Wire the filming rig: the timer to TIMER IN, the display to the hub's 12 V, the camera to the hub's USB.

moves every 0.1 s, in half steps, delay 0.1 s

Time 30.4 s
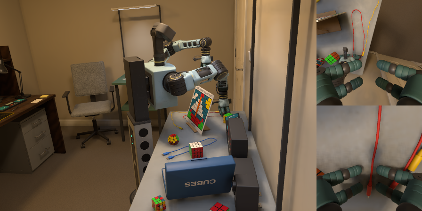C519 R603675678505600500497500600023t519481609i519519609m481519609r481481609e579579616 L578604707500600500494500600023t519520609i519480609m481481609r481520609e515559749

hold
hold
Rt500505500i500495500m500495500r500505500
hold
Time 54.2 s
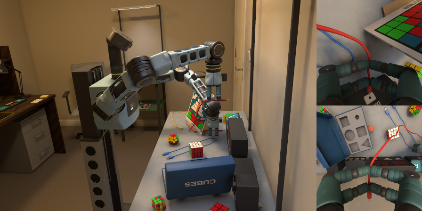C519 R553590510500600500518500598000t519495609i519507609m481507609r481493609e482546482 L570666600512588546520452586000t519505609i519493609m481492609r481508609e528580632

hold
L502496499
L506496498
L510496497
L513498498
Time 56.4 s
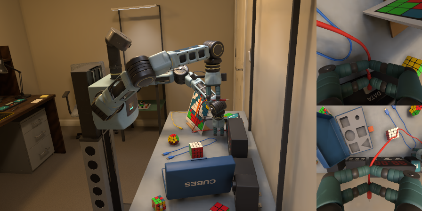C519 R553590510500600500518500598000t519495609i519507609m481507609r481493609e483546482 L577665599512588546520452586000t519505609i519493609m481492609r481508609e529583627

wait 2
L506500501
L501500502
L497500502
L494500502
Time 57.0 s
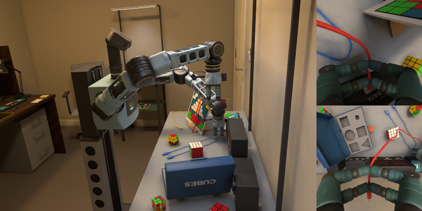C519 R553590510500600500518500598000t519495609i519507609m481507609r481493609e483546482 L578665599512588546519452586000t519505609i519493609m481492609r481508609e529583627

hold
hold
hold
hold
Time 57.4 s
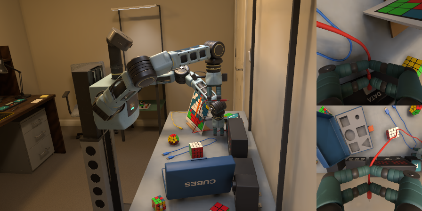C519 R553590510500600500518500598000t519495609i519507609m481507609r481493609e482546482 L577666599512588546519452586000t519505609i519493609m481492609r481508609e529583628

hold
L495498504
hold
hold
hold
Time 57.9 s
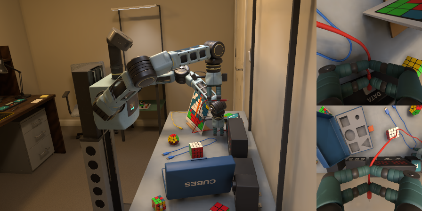C519 R553590509500600500518500598000t519495609i519507609m481507609r481493609e482546482 L577665599512588546519452586000t519505609i519493609m481492609r481508609e529582628

R497500517 Lt500494495i500510492m500509492r500490491
R497504534 L497500502t500502498i500501496m500502496r500498496
R498522556501500502500 Lt500511500i500491499m500492499r500508499
R498544566 Lt500514501i500488501m500489501r500511500
R500578562 Lt500513501i500487501m500488501r500512501
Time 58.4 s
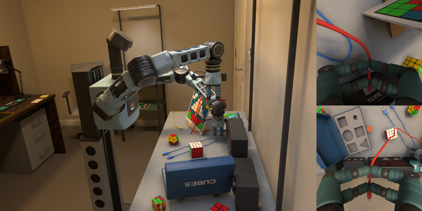C519 R553591514500600500518500598000t519495609i519507609m481507609r481493609e483546483 L577665599512588546519452586000t519508608i519492608m481491607r481509608e529582628

R501606549 L500498500t500506500i500493501m500493501r500507501
R498626538501500502500e528530504 L496490495t500502500
R497634534 L491480491
R495636531 L484464485
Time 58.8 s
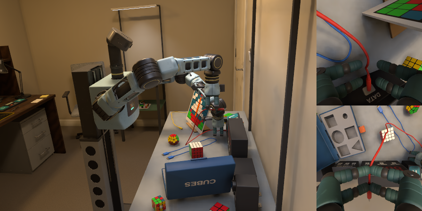C519 R554607523499600500519500598000t519495609i519507609m481507609r481493609e488549485 L577665599512588546520452586023t519520609i519481609m481480609r481519609e529582628

R496636532 L480448480
R498636531500498500500 L481426477498498501500
R497634534 L483408480494498502500
R498626546501500502500 L488390487490498503500
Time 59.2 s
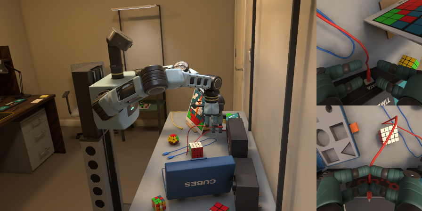C519 R554631529498600500518500598000t519495609i519507609m481507609r481493609e493557487 L574657596512588546519452586023t519520609i519481609m481480609r481520609e528578629

R501616556 L494374495485498503500
R503602559 L496364501484498505500
R507588554 L497358502482500506500
R511574536 L498356504482500506500
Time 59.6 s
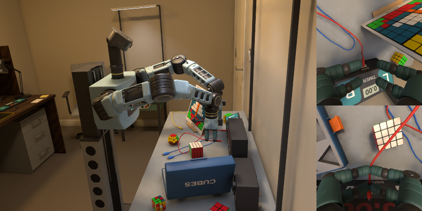C519 R554652537496600500518501598000t519495609i519507609m481507609r481493609e500566494 L573637594510591539519460589023t519520609i519481609m481480609r481520609e526568634

R515562517 L497356502482498506500
R514546502 L497358502482498506500
R509532499 L496358501482498506500
R504518499 L491364504482498506500e477456499
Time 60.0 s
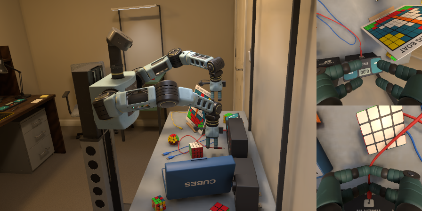C519 R557664542497600500518500598000t519495609i519507609m481507609r481493609e504575500 L573610594507596527520472594023t519520609i519481609m481480609r481520609e521558640

L480376507482498506500
L453404514482500506500
L425436522482500506500
L405474529484498505500
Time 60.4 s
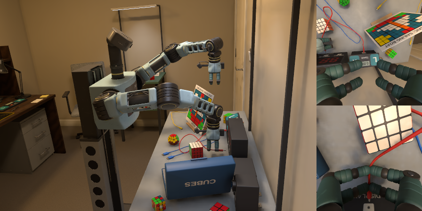C519 R557666542497600500518500598000t519495609i519507609m481507609r481493609e504576500 L570591595504598518520482596023t519520609i519481609m481480609r481520609e518552642

R497498500 L400508533482498506500
L417544525482498506500
L443572517482498506500
L470576507486498505500
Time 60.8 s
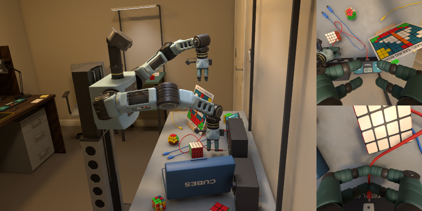C519 R557666542497600500518500598000t519495609i519507609m481507609r481493609e504576500 L555590600503600507520493598023t519520609i519481609m481480609r481520609e512553658

L487564502491500504500
L494538499
hold
hold
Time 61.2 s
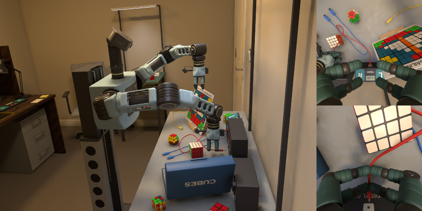C519 R557666542497600500518500598000t519495609i519507609m481507609r481493609e504576500 L551602600500600500519500598023t519520609i519481609m481480609r481520609e511558665

L497500500
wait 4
L498498497
L499498496
hold
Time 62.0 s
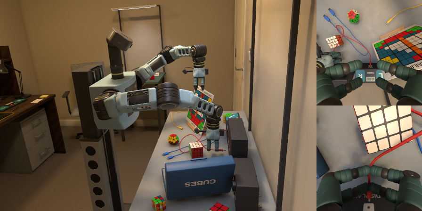C519 R557666542497600500518500598000t519495609i519507609m481507609r481493609e504576500 L551602600500600500519500598023t519520609i519481609m481480609r481520609e512559665

hold
hold
R500498497
R505498496
R511496495
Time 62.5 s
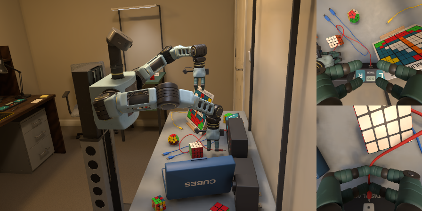C519 R557666542497600500518500598000t519495609i519507609m481507609r481493609e504576500 L552602600500600500519500598023t519520609i519481609m481480609r481520609e512559665

R515496494
R517498493
R518498494
R518498494
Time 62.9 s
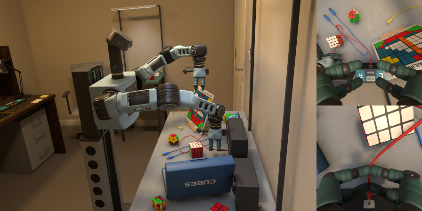C519 R560666541497600501518500598000t519495609i519507609m481507609r481493609e505578501 L552602600500600500519500598023t519520609i519481609m481480609r481520609e512559665

R518498494
R518500494
R520500493
R521500495
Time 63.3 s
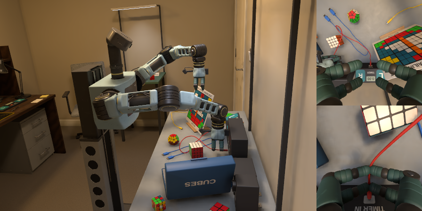C519 R563666541497600500518500598000t519495609i519507609m481507609r481493609e505580503 L551602600500600500519500598023t519520609i519481609m481480609r481520609e512559665

R524498492
R524498492
R523498494
hold
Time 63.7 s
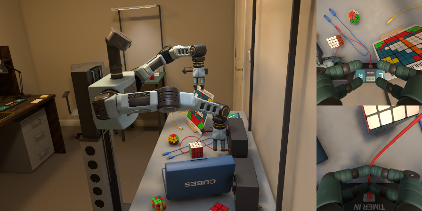C519 R564666540497600500518500598000t519495609i519507609m481507609r481493609e506582504 L551602600500600500519500598023t519520609i519481609m481480609r481520609e512559664

hold
hold
R520498493
R515498494
R509498496
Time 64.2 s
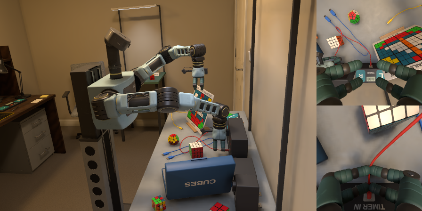C519 R564666540497600500518500598000t519495609i519507609m481507609r481493609e506582505 L550602600501600500519500598023t519520609i519481609m481480609r481520609e512559664

R502498496
R499498498
R496498498
hold
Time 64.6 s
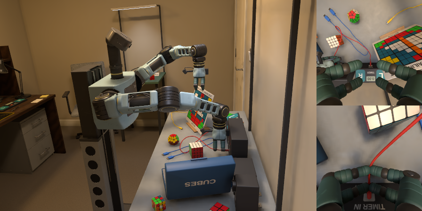C519 R564666540497600500518500598000t519495609i519507609m481507609r481493609e506581503 L552602600500600500519500598023t519520609i519481609m481480609r481520609e512559664

hold
hold
Rt500507494
R499498498t500502496i500494494m500495494r500506494
Rt500493499i500504498m500505498r500496498
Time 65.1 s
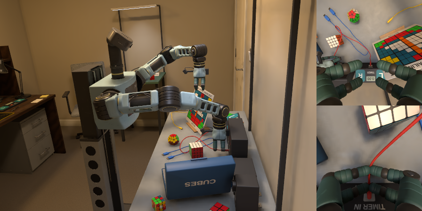C519 R564666540497600500518500598000t519495609i519507609m481507609r481493609e505580503 L552602600500600500519500598023t519520609i519481609m481480609r481520609e512559665

Rt500486500i500511500m500512500r500489500
Rt500486501i500513501m500513501r500487501
Rt500491501m500510502r500490502
R497500500i500505501m500504501r500495501
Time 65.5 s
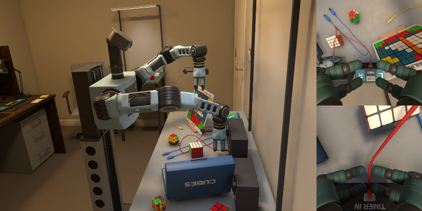C519 R564666540497600500518500598019t519482609i519517609m481517608r481483609e505580503 L552602600500600500519500598023t519520609i519481609m481480609r481520609e512559665

hold
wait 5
R498498497
hold
hold
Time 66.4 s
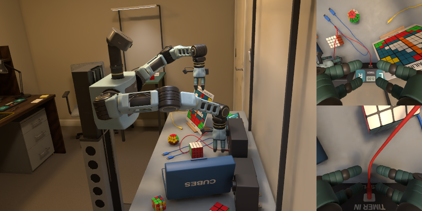C519 R564666540497600500518500598023t519480609i519519609m481519609r481480609e505580503 L552602600500600500519500598023t519520609i519481609m481480609r481520609e512559665

hold
R497498500
R497490500e500492507 L497490500e499488498
R497474500e500476507 L497474500e499472498
R497456500e501460504 L496454498e500458497
